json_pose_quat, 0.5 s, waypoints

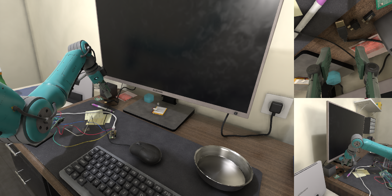R 961 371 73, 46 -13 -88, 59 79 19, 38. Camera 437 -256 387, 74 54 -39, 60 -80 3
{"arm": {"position": [0.961, 0.371, 0.073], "rotation": [0.245, 0.324, 0.914, 0.014], "gripper": 0.038}}

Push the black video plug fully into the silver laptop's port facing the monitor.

{"arm": {"position": [0.957, 0.389, 0.059], "rotation": [0.214, 0.243, 0.945, -0.055], "gripper": 0.039}}
